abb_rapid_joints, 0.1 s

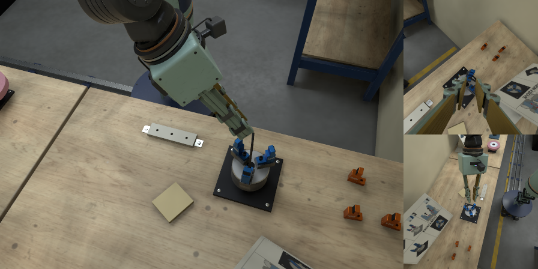R joints 65 37 106 47 40 -140, 506 -637 239, 47 11 -88, 56 -80 20, 24. Torso joints 220. Camera 582 -992 778, -22 48 -85, 95 32 -6
MoveAbsJ [64.9,37.3,106.3,47.1,40.3,-140.3], vmax, fine, tool0;
g_MoveTo 24.0;
Set_torso [220.1];

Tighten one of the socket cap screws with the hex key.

MoveAbsJ [61.1,38.2,101.3,32.8,43.2,-143.2], vmax, fine, tool0;
